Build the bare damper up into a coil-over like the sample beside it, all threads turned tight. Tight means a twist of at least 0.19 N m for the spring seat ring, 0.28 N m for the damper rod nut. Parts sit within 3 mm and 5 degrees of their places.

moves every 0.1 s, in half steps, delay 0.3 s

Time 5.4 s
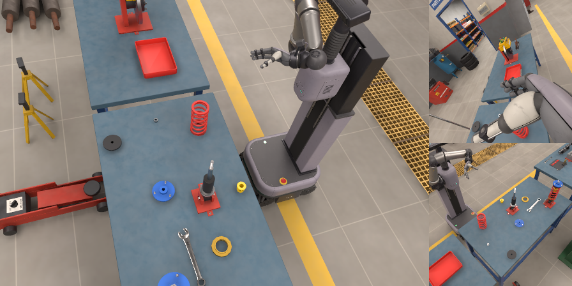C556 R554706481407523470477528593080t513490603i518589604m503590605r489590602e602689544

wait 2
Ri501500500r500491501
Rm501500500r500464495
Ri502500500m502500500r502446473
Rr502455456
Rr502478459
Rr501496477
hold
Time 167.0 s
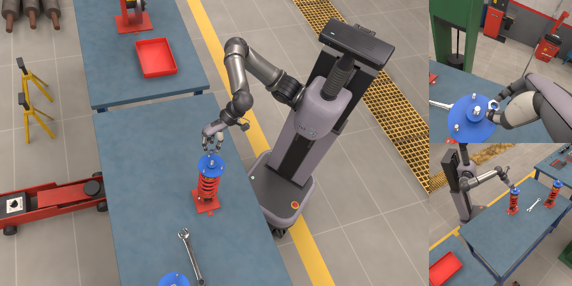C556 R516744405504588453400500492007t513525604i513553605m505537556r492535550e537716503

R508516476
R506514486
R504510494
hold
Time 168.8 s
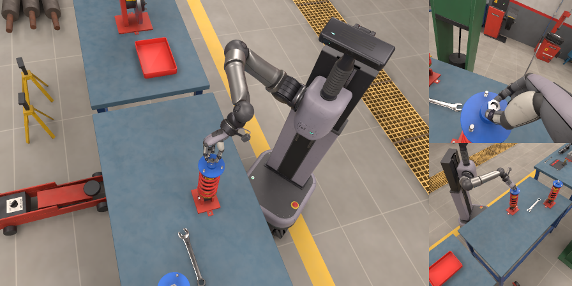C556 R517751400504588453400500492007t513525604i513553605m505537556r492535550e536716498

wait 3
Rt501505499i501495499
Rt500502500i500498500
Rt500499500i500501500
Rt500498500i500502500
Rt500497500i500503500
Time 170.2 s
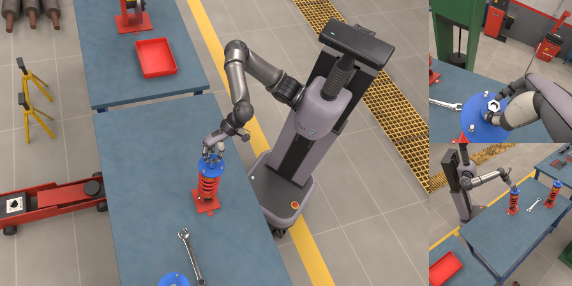C556 R517751400504588453400500492014t513520605i513557605m505537555r492536549e536715498

Rm500500502
Rr500500502
Rr500500501
Rm500500501
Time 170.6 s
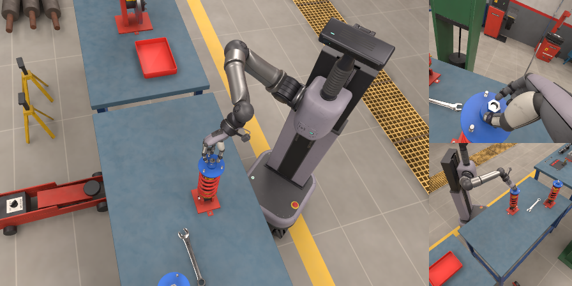C556 R517751400504588453400500492016t513520605i513559605m505537560r492534554e536715498

R487500497m500500501
R474502493
R471504477m500500501
R481502458t500502500
R523502462t500506499
R564502480t500508499
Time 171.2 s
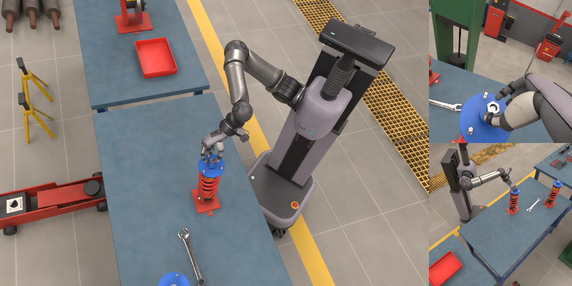C556 R515751399504588453400500492019t513516605i513559605m505537561r492534555e536716497

R570500515499500503500
R544496543t500501500
R516496559
R501500564t500499500
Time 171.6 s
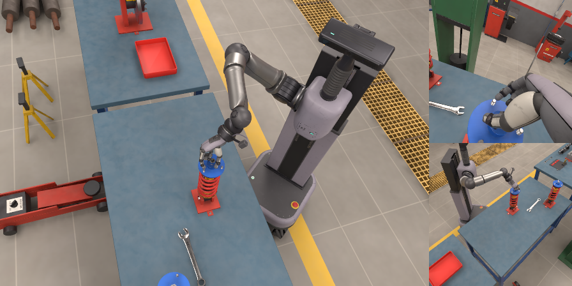C556 R517751394504588454400501492016t513519605i513559605m505537562r492534555e537714493

R467502554i497498499
R434498537i496491498
R438496493i498491498
R463502453i500498500
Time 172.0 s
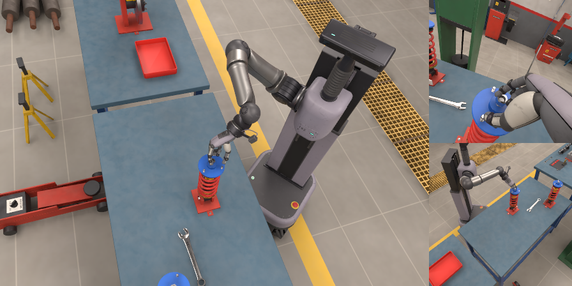C556 R522751400503588453400499491019t513520605i516566607m505537562r492534555e537715500

R489502434
R503498434i500501501
R534502447t509502501
R570506465t516506501
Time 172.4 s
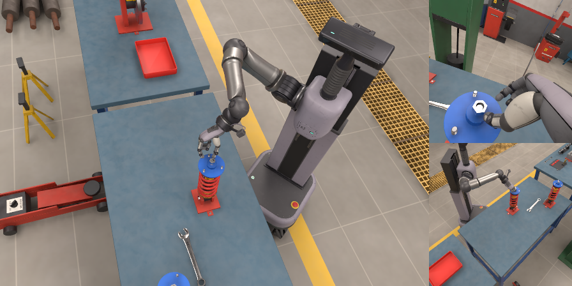C556 R513751402504588453400500492016t507519604i512558605m505537562r492534555e536716499

R564506504t513510500
R541500542t503503500
R514496564t498500500
R503498565
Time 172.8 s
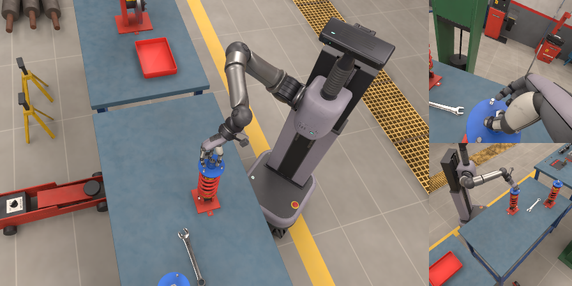C556 R519752394504588454400500492017t513519605i512559606m505537562r492534555e538713493

R472498552i499493499
R440496528i499488498
R437496485
R462502454i500499500
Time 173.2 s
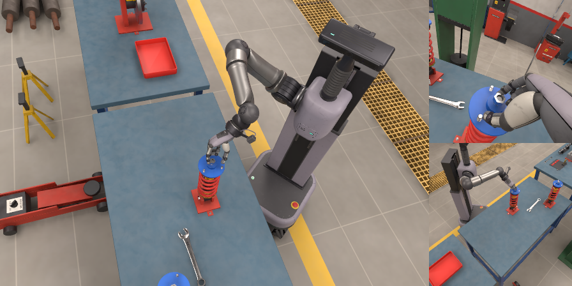C556 R521752403504588453400500492019t513520604i512567606m505537562r492534555e537716503

R489500436
R504498436
R536502446t509502501i500501500
R570506465t516506502
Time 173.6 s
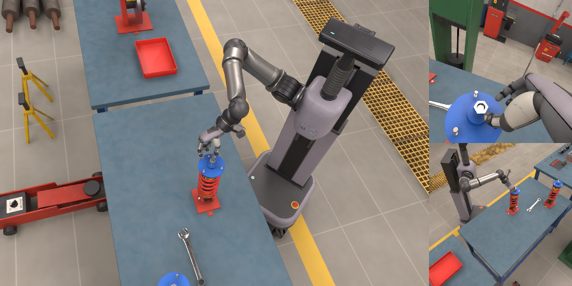C556 R513751402504588453400500492016t508518604i512558605m505537562r492534555e536716499

R565506501t515510500
R540498540t503503500
R516496564t499500500
R503498565
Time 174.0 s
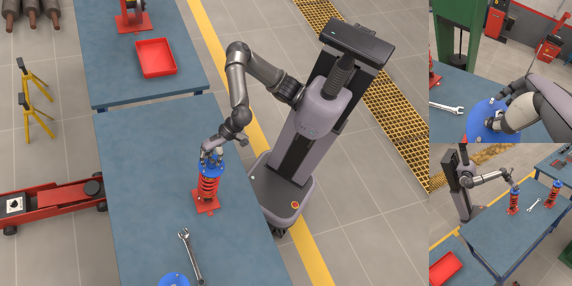C556 R519752394504588454400500491017t513518605i513559605m505537562r492534555e538712493

R472500552t498499500i499494499
R440496528i499488499
R437496486t499500500i500492499
R460502455i500498500
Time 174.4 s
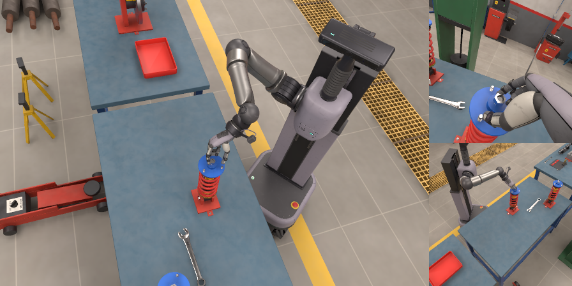C556 R521752403504588453400500492020t514520605i513567606m505537562r492534555e537716503

R488502439i500501500
R503500434
R536502446t510502500
R569504464t516505501e512482474
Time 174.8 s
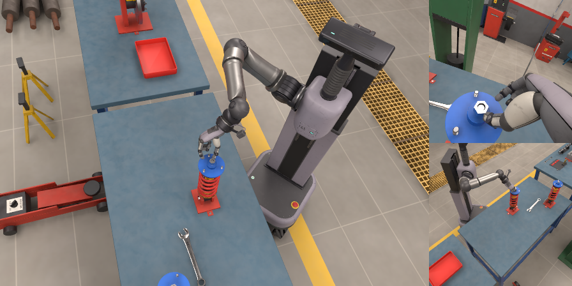C556 R513751402504588453400500492016t507518604i513558605m505537562r492534555e536716499

R565506501t515510500e506494508
R541498542t503503500
R516496564t498501500
R503498565e483534560
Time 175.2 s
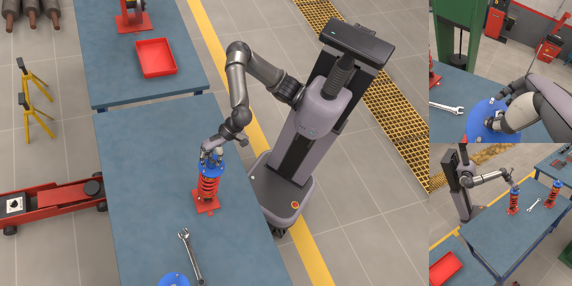C556 R519752394504588454400500492017t513518604i513559605m505537562r492534555e538713493

R471500550e478544545
R441496529t499499500i499488499e478540524
R434498506e485526505
R454502496i500498500
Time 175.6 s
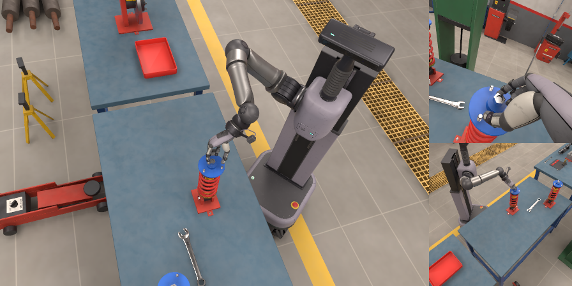C556 R521752403503588453400499492019t513520604i513567606m505537562r492534555e536717502

Ri500501500
hold
hold
R502498499
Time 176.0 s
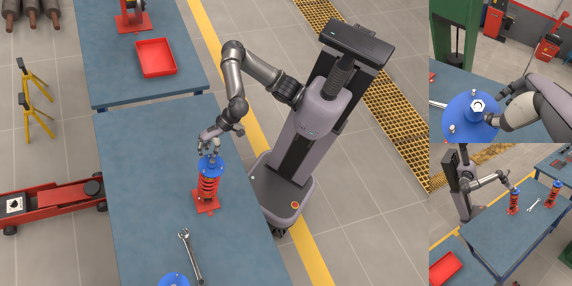C556 R513752405504588453400500492015t513520604i513557605m505537562r492534555e534720503

R504498489
R509498469
R510498448
R506500435502500499500
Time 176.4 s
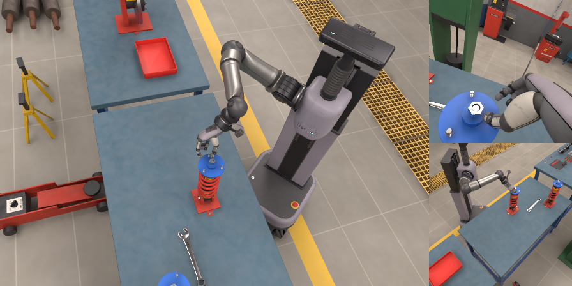C556 R512752405503588453400500492016t513519604i513559605m505537562r492534555e534721503

R518502437t506500501
R556504455t514502502
R574506479t520505503
R555506515t516507500
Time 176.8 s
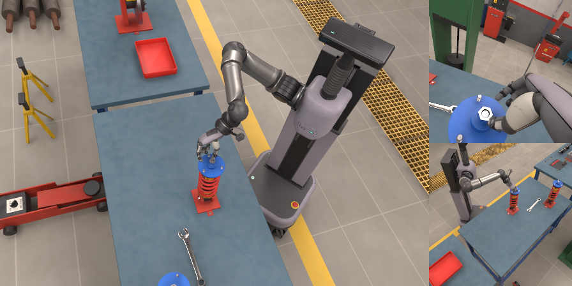C556 R513751399504589454400500492018t498517602i513559605m505537562r492534555e535717495

R526498552t502502499
R508496570t498500500
R489500559t495499500
R453498541
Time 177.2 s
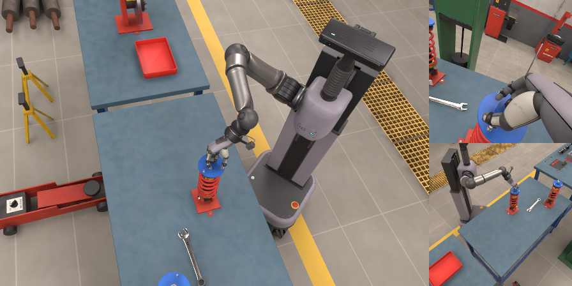C556 R522752396504589454400500492015t517520605i513559605m505537562r492534555e536715496

R436496507i499490499
R448498468i500496500
R475502445i500499500
R495500436i500501500
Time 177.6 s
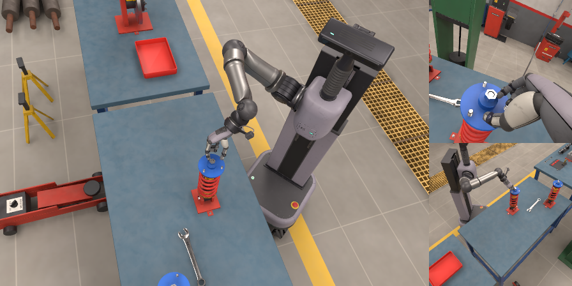C556 R520752405504588453400500492017t513520605i513561606m505537562r492534555e535718503

R517502440t507502501
R553504454t513505501
R568506484t514511500
R555502526t504505499
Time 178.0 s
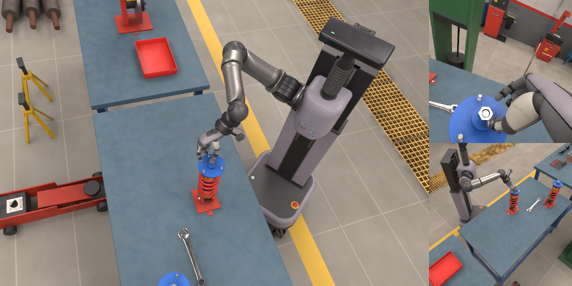C556 R513751399504589454400500491023t501512604i513559605m505537562r492534555e535716495

R528496556t499501500
R511498566
R487500560
R454498543i499490499
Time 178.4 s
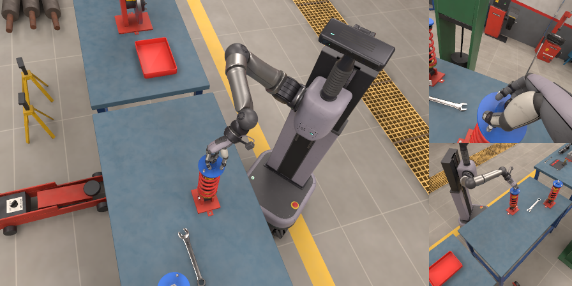C556 R522752397504589454400500492015t515521604i513559605m505537562r492534555e536715496

R437494509i499489499
R448500468i500496500
R475502445i499500500
R494500434i500501500
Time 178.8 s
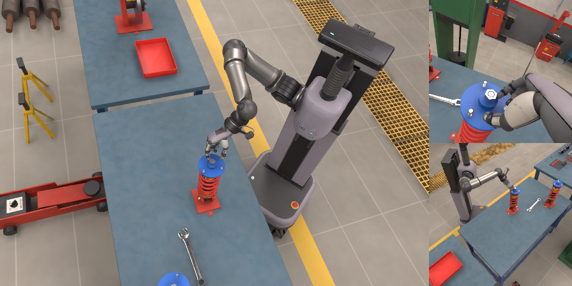C556 R518752405504588453400500492016t513520605i513560605m505537562r492534555e535719503

R516502438i500501500
R551504455t511506500
R570504488t511512500e508488494
R556500528t503505499
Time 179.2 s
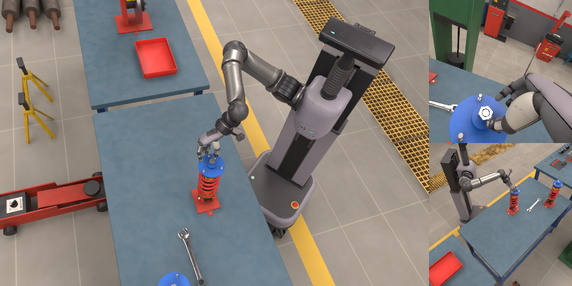C556 R513751399504589454400500491024t503511604i512558605m505537562r492534555e536716495

R528496556t499501500
R510496564t498499500
R487500560
R452498544i499491499
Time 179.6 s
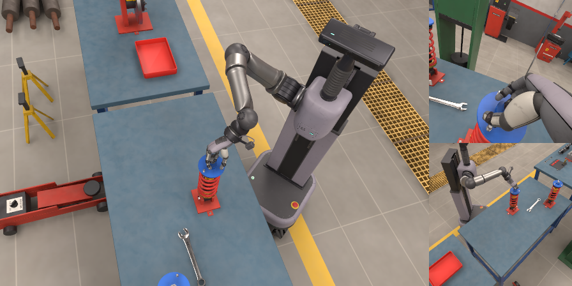C556 R522752397504588454400500492014t515521604i513559606m505537562r492534555e536715496

R436496510i500489498
R448500468i500496499
R477502444i499500500
R495500436i500502501
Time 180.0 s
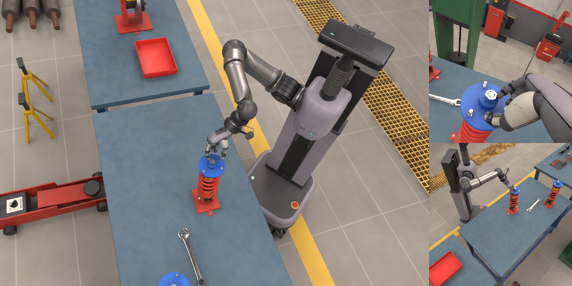C556 R520752405504588453400500492016t513520604i513561606m505537562r492534555e535718503

R517500440
R553504454t513504501
R569506481t516510501
R554504524t507506500
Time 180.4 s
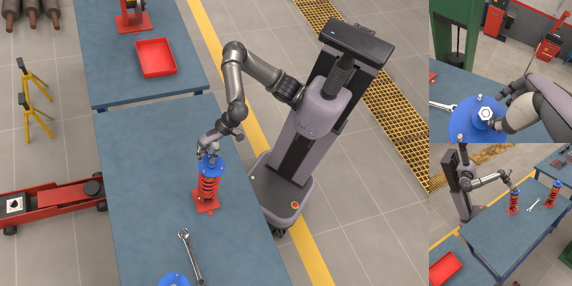C556 R513751399504589454400500491022t500513603i513559606m505537562r492534555e535716495

R528496556t500501500
R511496566t497499500
R488500557i499497499
R453498541i499491499
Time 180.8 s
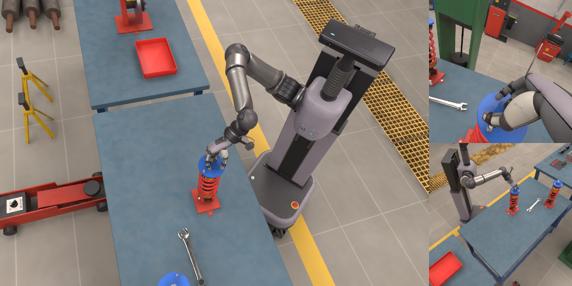C556 R522752397504589454400500492015t516521605i513560606m505537562r492534555e536715496

R437496509i499489498
R449498469i500496499
R477502444i499500500
R494500434
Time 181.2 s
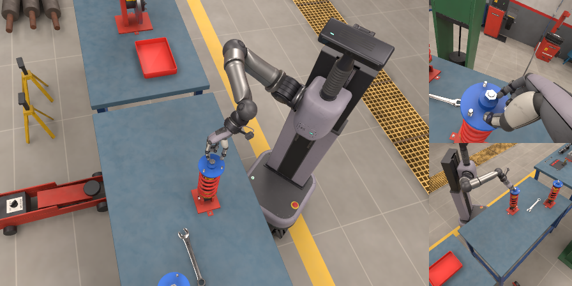C556 R518752405504588453400500492016t513520605i513560606m505537562r492534555e535719503

R516502438t506503500
R552504456t511507500
R570504488t512512500
R556500528t504505500
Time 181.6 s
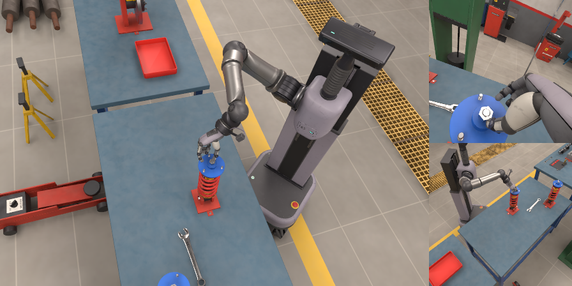C556 R513752400504589454400500492021t503514604i512559605m505537562r492534555e535717497

R528494556t499501500
R510498564
R489500559t498498500
R454498543i499490499
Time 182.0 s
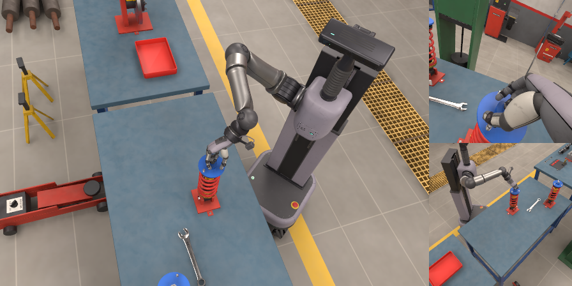C556 R522752397504589454400500492014t515521604i512560606m505537562r492534555e537714496

R434498519i500488498
R441500498i500496499
R468502494i500501500
hold
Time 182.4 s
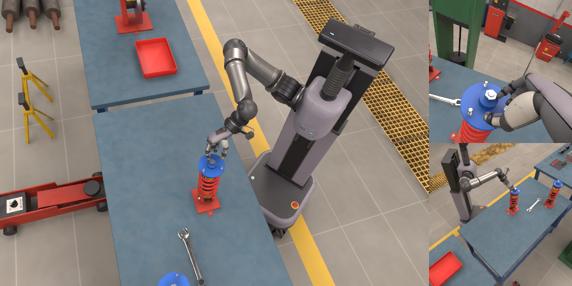C556 R520752405504588453400500492017t513520604i512561606m505537562r492534555e535718503

hold
hold
R507498479
R510500457498500501500
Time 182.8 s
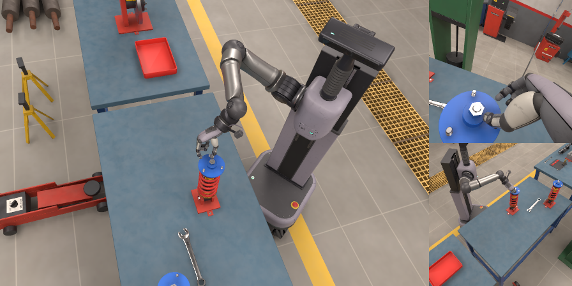C556 R512752405504589454400500492016t513519604i513559605m505537562r492534555e535719503

R507498438
R508500436
R539504447t510502501e508484454
R571506467t518505502e510484475
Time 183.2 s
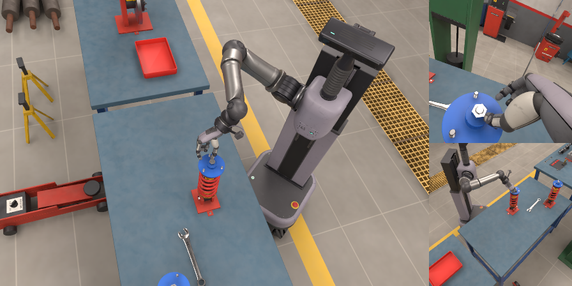C556 R513752402504588453400500492016t506519604i513559605m505537562r492534555e535717499

R564506504t516510501
R537498544t503503500
R512496565t498500500
R499498565t496499500
